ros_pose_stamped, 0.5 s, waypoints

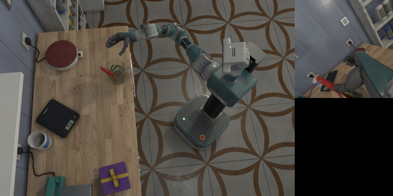R 398 -540 1174, 95 18 -24, 20 -98 4, 72, tips 15 3 125, 21 91 125, 4 90 126, -12 91 122, -27 91 108. Camera 760 137 2388, -23 -26 -94, -74 67 -1
pose: {position: {x: 0.3977, y: -0.5402, z: 1.1737}, orientation: {x: -0.782, y: -0.091, z: -0.614, w: 0.046}}
gripper: {position: 0.0725}
thumb: {thumb_x: 0.0151, thumb_y: 0.0028, thumb_z: 0.1247}
index: {index_x: 0.0215, index_y: 0.0905, index_z: 0.1254}
middle: {middle_x: 0.0036, middle_y: 0.0901, middle_z: 0.1256}
ring: {ring_x: -0.0124, ring_y: 0.0911, ring_z: 0.1219}
little: {little_x: -0.0274, little_y: 0.0911, little_z: 0.1083}

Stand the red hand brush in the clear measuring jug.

finished: true
